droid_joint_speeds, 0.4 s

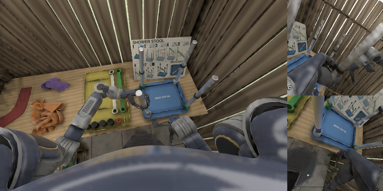R joints -14 -44 -11 133 -20 -81 36, 167 -169 926, -40 2 -92, 88 -26 -39, 96, tips 15 -12 123, 21 106 124, 4 106 125, -13 107 122, -28 104 102. L joints 59 22 -87 84 105 -79 -21, 290 -34 1036, -76 -58 -29, -56 81 -16, 20, tips 15 -29 124, 21 -64 126, 4 -65 125, -13 -61 121, -28 -60 109. Torso joints 726. Base. Head -6 64. Camera 93 -7 1566, 44 -5 -90, -11 -99 0

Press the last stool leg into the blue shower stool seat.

[0.00, 0.00, 0.00, 0.00, 0.00, 0.00, 0.00, 0.00, 0.000, 0.000, 0.000, 0.000, 0.000, 0.000, 0.000, 0.000, 0.000, 0.000, 0.000, 0.000, 0.000, 0.000, 0.000, -0.09, 0.05, 0.02, 0.02, -0.04, 0.06, 0.17, 0.94, 0.000, 0.000, 0.000, 0.000, 0.000, 0.000, 0.000, 0.000, 0.000, 0.000, 0.000, 0.000, 0.000, 0.000, 0.000, 0.000, 0.000, 0.000, 0.000, 0.00, 0.00]
